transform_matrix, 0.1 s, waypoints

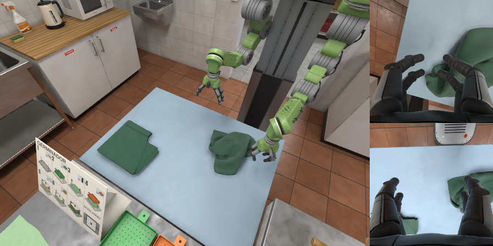R 373 -268 1020, 0 0 -100, 0 100 0, 126, tips 18 -74 147, 18 74 147, -18 74 147, -18 -74 147. L 542 116 920, 0 0 -100, 40 -92 0, 36, tips 18 30 146, 18 -22 145, -18 -22 145, -18 22 145. Base. Camera 1151 22 1764, -55 -32 -77, -51 86 1
right matrix: -1.000 0.000 -0.001 0.373 0.000 1.000 0.001 -0.268 0.001 0.001 -1.000 1.020; gripper: 0.126; thumb: 0.018 -0.074 0.147; index: 0.018 0.074 0.147; middle: -0.018 0.074 0.147; ring: -0.018 -0.074 0.147
left matrix: 0.916 0.402 0.000 0.542 0.402 -0.916 0.000 0.116 0.000 0.000 -1.000 0.920; gripper: 0.036; thumb: 0.018 0.030 0.146; index: 0.018 -0.022 0.145; middle: -0.018 -0.022 0.145; ring: -0.018 0.022 0.145
base: 0.000 0.000 0.000

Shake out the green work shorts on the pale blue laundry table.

right matrix: -1.000 0.000 0.000 0.373 0.000 1.000 0.000 -0.268 0.000 0.000 -1.000 1.020
left matrix: 0.948 0.317 0.005 0.546 0.317 -0.948 0.000 0.115 0.005 0.002 -1.000 0.915; gripper: 0.049; thumb: 0.018 0.033 0.147; index: 0.018 -0.032 0.147; middle: -0.018 -0.032 0.147; ring: -0.018 0.032 0.147
base: 0.001 0.000 0.000
